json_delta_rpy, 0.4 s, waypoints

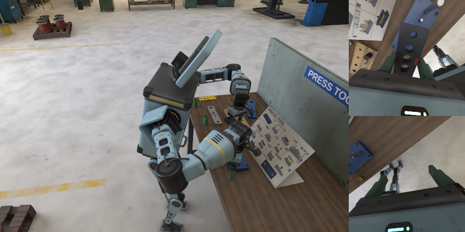R 345 -350 315, 0 0 -100, 0 -100 0, 110. L 368 82 231, -1 0 -100, -73 -68 1, 56. Base. Camera 250 -1042 1087, -18 78 -60, 97 23 0

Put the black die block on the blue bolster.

{"right": {"position": {"x": -0.4, "y": -0.2, "z": 0.0}}, "left": {"position": {"x": 17.3, "y": -43.7, "z": -49.1}, "rotation": {"roll": -0.4, "pitch": -0.3, "yaw": -19.8}, "grip": 0.42}, "base": {"forward": -0.2, "left": 0.0, "turn_left": 0.0}}
